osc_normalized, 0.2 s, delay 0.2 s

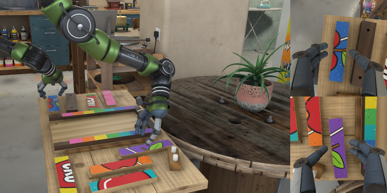R 519 -237 844, -39 1 -92, -6 100 3, 53, tips 0 -36 146, 12 34 146, -12 34 146. L 254 271 844, -3 49 -87, 100 0 -4, 52, tips 0 35 146, 12 -34 147, -12 -34 147. Base. Camera 172 -1131 1356, 34 87 -36, 94 -35 3

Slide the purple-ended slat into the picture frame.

[0.007, -0.004, -0.091, 0.011, -0.079, 0.000, 0.16, 0.000, 0.000, 0.000, 0.000, 0.000, 0.000, 0.000, 0.000, 0.000, 0.000, 0.000, 0.000, 0.000, 0.000, 0.000, 0.17, 0.000, 0.000, 0.000, 0.000, 0.000, 0.000, 0.000, 0.000, 0.000, 0.000, 0.000, 0.000]
